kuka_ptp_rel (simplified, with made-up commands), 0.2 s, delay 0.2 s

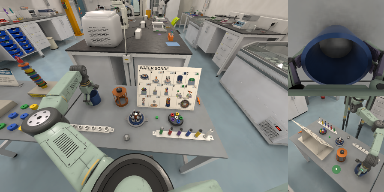R joints -52 91 90 61 89 90 99, 836 241 28, 0 0 -100, -95 31 0, 113. Torso joints 609. Base. Camera 235 -20 581, 68 -17 -71, -24 -97 0

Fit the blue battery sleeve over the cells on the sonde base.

PTP_REL {A1 -0.12, A2 -0.02, A3 -0.01, A4 0.13, A5 0.02, A6 -0.07, A7 -0.03}
GRIP(60.2)
